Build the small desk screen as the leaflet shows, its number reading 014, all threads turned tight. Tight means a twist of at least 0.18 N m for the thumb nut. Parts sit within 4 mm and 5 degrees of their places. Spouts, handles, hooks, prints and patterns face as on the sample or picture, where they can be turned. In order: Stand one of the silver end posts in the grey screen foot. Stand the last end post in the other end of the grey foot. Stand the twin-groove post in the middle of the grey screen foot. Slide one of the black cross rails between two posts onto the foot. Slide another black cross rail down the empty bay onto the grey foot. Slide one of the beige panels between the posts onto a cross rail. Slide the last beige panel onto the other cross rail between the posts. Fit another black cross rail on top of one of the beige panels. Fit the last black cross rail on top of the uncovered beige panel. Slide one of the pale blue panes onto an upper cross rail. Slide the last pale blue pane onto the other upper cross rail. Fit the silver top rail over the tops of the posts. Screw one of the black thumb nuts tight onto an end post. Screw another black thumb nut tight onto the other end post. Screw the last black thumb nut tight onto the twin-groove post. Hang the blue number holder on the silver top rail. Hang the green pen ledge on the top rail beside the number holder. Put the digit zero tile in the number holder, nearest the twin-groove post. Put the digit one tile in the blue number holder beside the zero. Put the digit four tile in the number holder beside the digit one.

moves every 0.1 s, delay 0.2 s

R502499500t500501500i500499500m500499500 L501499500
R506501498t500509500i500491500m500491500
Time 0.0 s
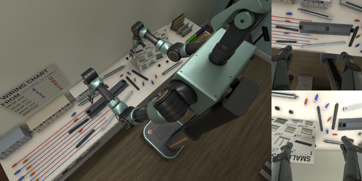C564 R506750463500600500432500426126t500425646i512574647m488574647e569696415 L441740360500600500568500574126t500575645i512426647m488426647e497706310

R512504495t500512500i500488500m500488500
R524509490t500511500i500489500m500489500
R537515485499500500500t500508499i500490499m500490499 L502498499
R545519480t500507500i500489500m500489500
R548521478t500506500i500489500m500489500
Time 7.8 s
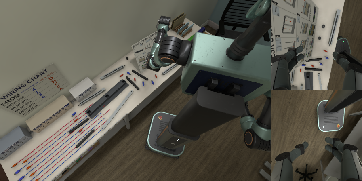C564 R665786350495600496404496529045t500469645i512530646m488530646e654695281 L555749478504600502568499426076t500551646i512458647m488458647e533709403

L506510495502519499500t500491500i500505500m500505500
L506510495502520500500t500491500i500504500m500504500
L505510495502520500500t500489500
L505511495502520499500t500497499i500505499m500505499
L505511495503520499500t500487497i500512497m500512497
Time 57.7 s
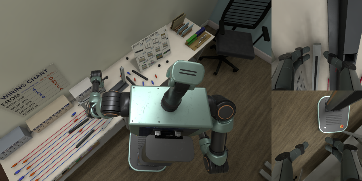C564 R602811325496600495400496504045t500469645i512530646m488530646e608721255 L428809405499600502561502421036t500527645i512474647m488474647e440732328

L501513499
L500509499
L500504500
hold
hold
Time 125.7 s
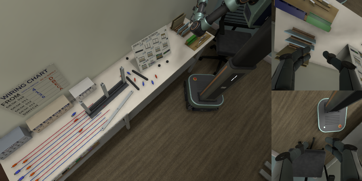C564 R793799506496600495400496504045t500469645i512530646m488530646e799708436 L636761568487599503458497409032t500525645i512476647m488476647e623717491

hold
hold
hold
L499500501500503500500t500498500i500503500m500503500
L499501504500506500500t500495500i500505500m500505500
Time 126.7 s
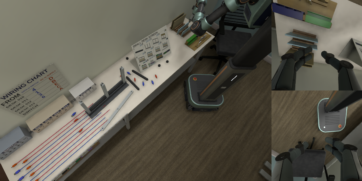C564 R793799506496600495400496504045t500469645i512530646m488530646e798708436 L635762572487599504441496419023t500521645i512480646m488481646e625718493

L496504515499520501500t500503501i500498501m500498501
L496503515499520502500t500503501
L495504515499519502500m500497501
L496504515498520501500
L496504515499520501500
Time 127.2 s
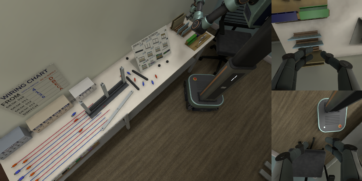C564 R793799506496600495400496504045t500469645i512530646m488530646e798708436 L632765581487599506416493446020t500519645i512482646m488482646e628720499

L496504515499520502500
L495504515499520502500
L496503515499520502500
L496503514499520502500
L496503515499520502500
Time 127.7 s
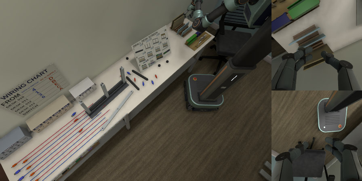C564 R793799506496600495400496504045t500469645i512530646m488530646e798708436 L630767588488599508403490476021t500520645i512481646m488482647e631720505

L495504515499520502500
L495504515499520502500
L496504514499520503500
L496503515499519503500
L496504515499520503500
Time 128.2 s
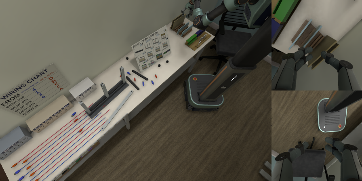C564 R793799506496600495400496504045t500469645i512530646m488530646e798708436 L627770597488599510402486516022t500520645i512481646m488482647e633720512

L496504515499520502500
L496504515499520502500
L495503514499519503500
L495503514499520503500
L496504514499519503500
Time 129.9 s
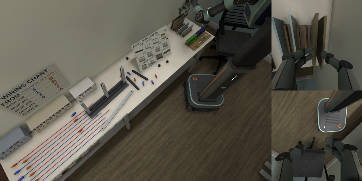C564 R793799506496600495400496504045t500469645i512530646m488530646e798708436 L622781613487598515435481573022t500520645i512481646m488482647e640718525

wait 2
L500501499t500499500m500501500
L501503499500501500500t500494498i500504499m500505498
L502507499t500497500i500503500m500503500
L502510499t500496499i500503499m500504499
L501512499t500490496i500508497m500508497
L500512499t500499500i500501500m500501500
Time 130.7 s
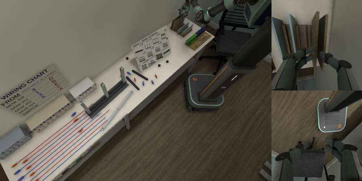C564 R793799506496600495400496504045t500469645i512530646m488530646e798708436 L623783612488598515435481574015t500516645i512484646m488485646e640719525

L500512499t500494498i500505499m500504499
L501510499t500505503i500496502m500497502
L501506499t500500501i500500501m500501500
L500502499499500500500t500497499i500502499m500503499
L500500499497500498500t500503501i500499501m500498501
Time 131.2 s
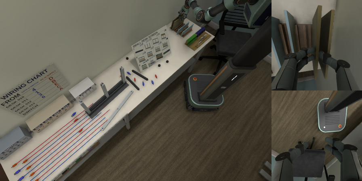C564 R793799506496600495400496504045t500469645i512530646m488530646e798708436 L623790613487598515435481574009t500513644i512487645m488488646e642719526

L501498499495500496500
L501498499493500494500t500505502m500496502
L501498499493500494500t500497501i500503501m500503501
L500498499494500494500i500505500m500505500
L500499498495500496500t500494500i500506500m500506500
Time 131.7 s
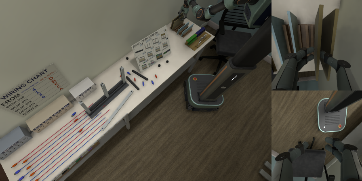C564 R793799506496600495400496504045t500469645i512530646m488530646e798708436 L623790612494600507434491575013t500516646i512486647m488485647e642717531

L500498498497500498500t500494500i500506500m500506500
Lt500499499i500501499m500501499
Lt500491496i500507497m500507497
Lt500484491i500512493m500513493
Lt500478488i500516492m500517492
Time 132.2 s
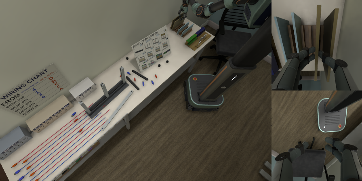C564 R793799506496600495400496504045t500469645i512530646m488530646e798708436 L623790612499600501434499575005t500512646i512490647m488490647e641713536

hold
hold
L501496499t500480490
L501491499
L500480498
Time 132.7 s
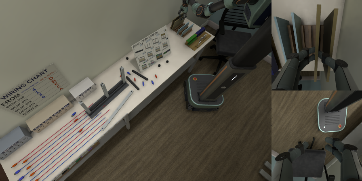C564 R793799506496600495400496504045t500469645i512530646m488530646e798708436 L623790612499600501434499575002t500510645i512491646m488491646e641713536

L499470497500499500500
L499459492500496500500
L499452485500492500500
L498448478501489500500
L496448473501486499500
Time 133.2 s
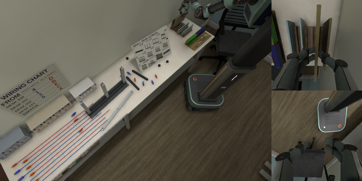C564 R793799506496600495400496504045t500469645i512530646m488530646e798708436 L623778611499600501432499574002t500510645i512491646m488491646e638714532

L492449474501484499500
L488448477501483499500
L485447481501483499500
L482446484501483499500
L480446486501484498500
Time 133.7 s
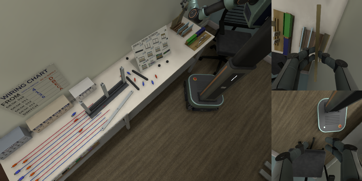C564 R793799506496600495400496504045t500469645i512530646m488530646e798708436 L619749598499600503414497552002t500510645i512491646m488491646e622710519

L480446487500484499500
L480446489500484499500
L480447490500485499500
L479447490500485500500
L479449491500485500500
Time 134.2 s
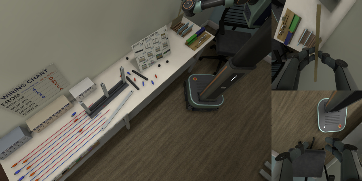C564 R792799506496600495400496504045t500469645i512530646m488530646e798708436 L610724592499600504404498527002t500510645i512491646m488491646e602690514

L480455493500486499500
L483463496500489499500
L490477497500493500500
L496490499
hold
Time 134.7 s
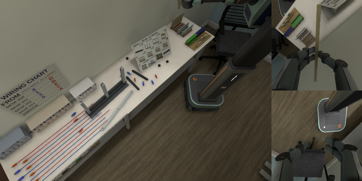C564 R792799506496600495400496504045t500469645i512530646m488530646e798708436 L598698588499600504400499501002t500510645i512491646m488491646e594672513

L501498499500500500500
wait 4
L502499499
hold
L502499499
hold
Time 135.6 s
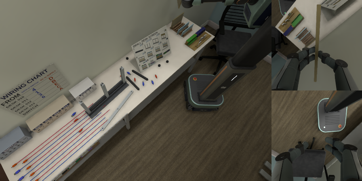C564 R792799506496600495400496504045t500469645i512530646m488530646e798708436 L598697588499600504400499500002t500510645i512491646m488491646e593671513

hold
B500500503
B500502510
B499504521
B498505533
B498507544
B498509554
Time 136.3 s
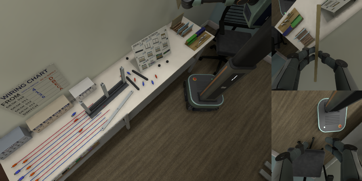C564 R791799508496600495400496501045t500469645i512530646m488530646e799708438 L594697584498600504400499497002t500510645i512491646m488491646e592671509

B497510562
B496511570
B496511575
B496512580
B496512581
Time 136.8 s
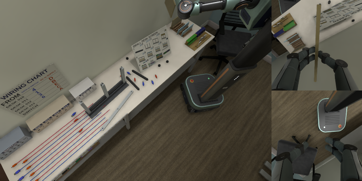C564 R778799518497600494402496481045t500469645i512530646m488530646e800708452 L570698553498600504403499477002t500510645i512491646m488491646e583671479

L502498499 B496513580
B496513581
B496512577
B496511570
B497510564
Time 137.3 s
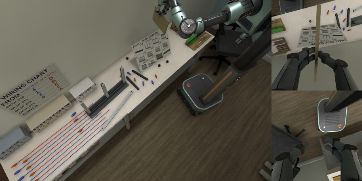C564 R757799529499600493412496453045t500469645i512530646m488530646e797708472 L548697501497600503414499449002t500510645i512491646m488491646e582671435

B497509558
B498507546
B498505536
B499504526
B500502514
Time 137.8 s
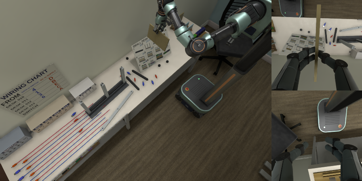C564 R740799532501600493424496435045t500469645i512530646m488530646e792708485 L542697459496600502427499431002t500510645i512491646m488491646e589671402

B501504505
B502511500
B503523499
B505535499
B507546500
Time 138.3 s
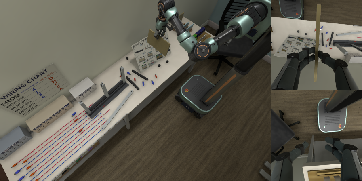C564 R735799532501600493427496431045t500469645i512530646m488530646e788708488 L541697449496600502431499428002t500510645i512491646m488491646e591671394

B509554500
B510560500
B510565499
B510567499
B510567499
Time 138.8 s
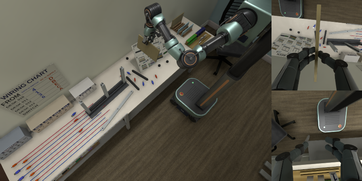C564 R714799517501600493427496431045t500469645i512530646m488530646e768708473 L520697434496600502431499428002t500510645i512491646m488491646e571671379

B510562500
B509555500
B508549500
B506540499
Lt500481490m500517492 B504528500
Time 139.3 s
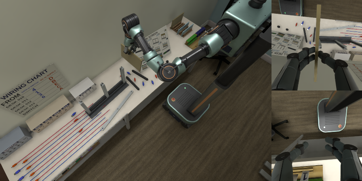C564 R686798497501600494427496432045t500469645i512530646m488530646e741708453 L492698414497600502431499428002t500510645i512491646m488491646e543671360

B502517500
hold
hold
hold
hold
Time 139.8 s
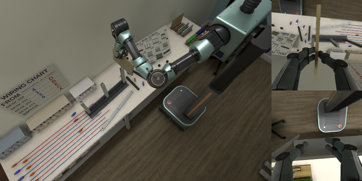C564 R676799489501600494427496432045t500469645i512530646m488530646e731708446 L481698407497600502430499428002t500510645i512491646m488491646e532671352

hold
hold
hold
hold
hold
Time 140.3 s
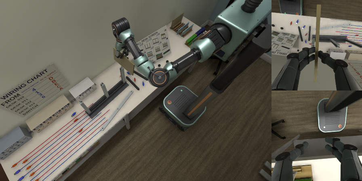C564 R676799490501600493427496432045t500469645i512530646m488530646e730708445 L482697408496600502431499428002t500510645i512491646m488491646e532671352

L502499501500497500500
L499501499500494500500
L496504497500489500500
L495506497500484500500
L494506497501481500500
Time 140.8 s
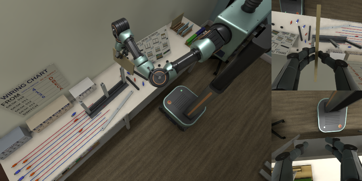C564 R676799490501600493427496432045t500469645i512530646m488530646e730708445 L481698407496600502433499425002t500510645i512491646m488491646e532672353

L494506497501480501500
L494506497500480501500
L494506497500480501500
L494506497501480500500
L494506496501480500500
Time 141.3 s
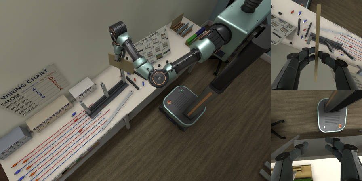C564 R676799490501600493427496432045t500469645i512530646m488530646e730708445 L477702405495600501461499408002t500510645i512491646m488491646e532673353

L494507496501480501500
L494507497501480501500
L493506497501480501500
L493506497501480500500
L494506497500480500500
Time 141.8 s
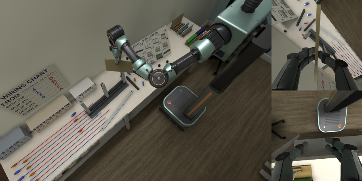C564 R676799490501600493427496432045t500469645i512530646m488530646e730708445 L474706404495600501494501400002t500510645i512491646m488491646e533675354

L494507496500480501500
L494507497501481501500
L494506496501481501500
L494506496501480501500
L494506497501480501500
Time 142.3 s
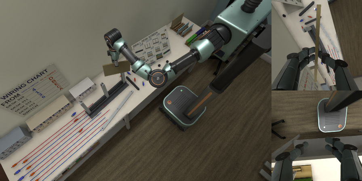C564 R676799490501600493427496432045t500469645i512530646m488530646e730708445 L469710402494600500533502406002t500510645i512491646m488491646e532677356

L493506497501480501500
L493506498501481501500
L494507499501484501500
L495507501501488500500
L495507503500493500500
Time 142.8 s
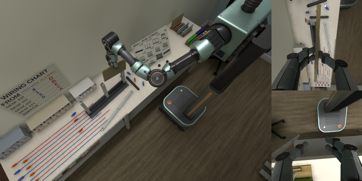C564 R676799490501600493427496432045t500469645i512530646m488530646e730708445 L465714400493600500564504424002t500510645i512491646m488491646e532680358

L495505505
L497504504
L499501503
hold
L502498500
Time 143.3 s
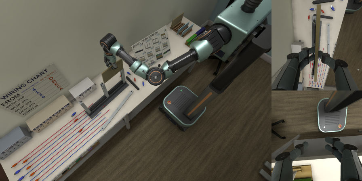C564 R676799490501600493427496432045t500469645i512530646m488530646e730708445 L461718401493600499573505432002t500510645i512491646m488491646e531684364

hold
hold
hold
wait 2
L498500503501500500500
L495501506
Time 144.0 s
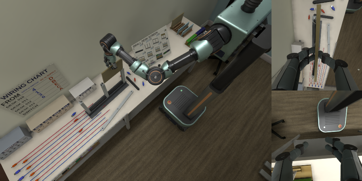C564 R676799490501600493427496432045t500469645i512530646m488530646e730708445 L461719401493600499573505432002t500510645i512491646m488491646e531684364

L493503509501501500500
L493504508
L495505506
L498505503500500500500
L501506500
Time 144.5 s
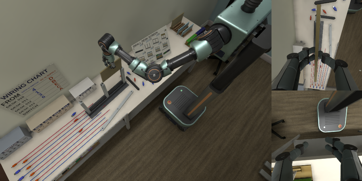C564 R676799490501600493427496432045t500469645i512530646m488530646e730708445 L459720404493600501572505431002t500510645i512491646m488491646e530686370

L501506499
L502506499
L502505500
L503504501m500518491
L503503502
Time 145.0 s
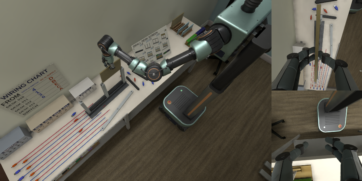C564 R676799490501600493427496432045t500469645i512530646m488530646e730708445 L457724405493600501572505431002t500510645i512491646m488491646e530687372

L503503502
L502505501
L502505500
L501504499
L501502499
